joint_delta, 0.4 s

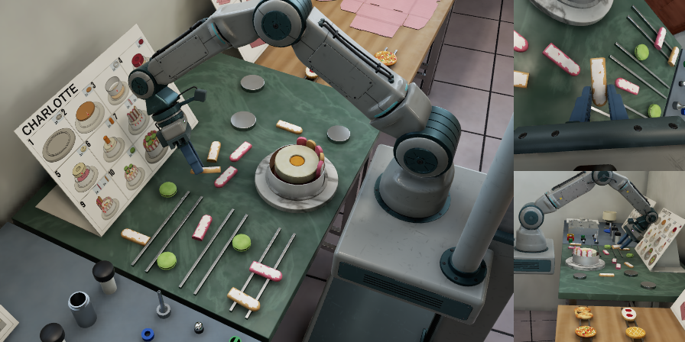R joints 1 50 11 81 9 83 -29, 532 114 80, -58 22 -79, -40 76 51, 22. Torso joints 538. Base. Camera 40 898 1065, 27 -62 -74, -92 -40 -1

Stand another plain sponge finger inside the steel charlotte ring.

R683464612616494532093499 B500500500
